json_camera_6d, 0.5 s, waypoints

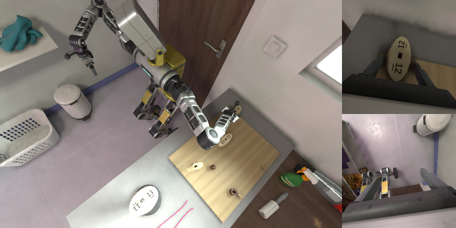R -527 -299 1080, -8 45 89, -66 -69 30, 110. L 437 -6 1166, 48 -7 87, 65 70 -30, 80. Base. Camera 1827, 8 -45 -89
{"right": {"position": [-0.527, -0.299, 1.080], "rotation": [-0.751, 0.559, -0.350, -0.655, -0.694, 0.297], "gripper": 0.110}, "left": {"position": [0.437, -0.006, 1.166], "rotation": [0.589, -0.712, -0.382, 0.651, 0.698, -0.297], "gripper": 0.080}, "base": [0.000, 0.000, 0.000]}

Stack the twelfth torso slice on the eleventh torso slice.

{"right": {"position": [-0.526, -0.299, 1.080], "rotation": [-0.751, 0.559, -0.351, -0.655, -0.694, 0.297], "gripper": 0.110}, "left": {"position": [0.463, -0.023, 1.184], "rotation": [0.589, -0.712, -0.383, 0.651, 0.698, -0.297], "gripper": 0.080}, "base": [0.000, 0.000, 0.000]}
